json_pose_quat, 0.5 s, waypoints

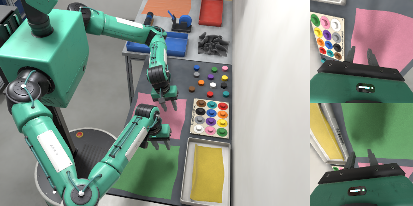R 542 -169 76, 29 0 -96, -96 -1 -29, 39. L 542 43 78, 30 0 -96, -96 0 -30, 38. Base. Camera 637 -817 1092, -13 65 -75, 98 19 0
{"right": {"position": [0.542, -0.169, 0.076], "rotation": [0.104, -0.701, 0.697, -0.104], "gripper": 0.039}, "left": {"position": [0.542, 0.043, 0.078], "rotation": [0.105, -0.699, 0.699, -0.107], "gripper": 0.038}, "base": [0.000, 0.000, 0.000]}

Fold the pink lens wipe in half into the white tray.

{"right": {"position": [0.497, -0.089, 0.055], "rotation": [0.035, -0.708, 0.704, -0.033], "gripper": 0.044}, "left": {"position": [0.498, 0.125, 0.057], "rotation": [0.037, -0.708, 0.704, -0.034], "gripper": 0.044}}
